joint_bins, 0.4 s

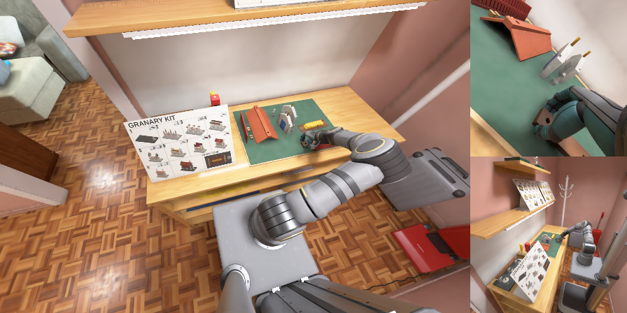R joints 86 56 38 92 8 21 -73, 407 -362 23, 1 0 -100, 100 -2 1, 28, tips 13 19 104, 18 59 105, 3 60 105. Torso joints 578. Base. Head -15 58. Camera 6 140 716, 51 -14 -85, -26 -97 0

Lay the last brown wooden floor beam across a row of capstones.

131 116 134 156 131 110 131 40 128 128 128 127 127 128 128 127 127 128 128 128 128 128 128
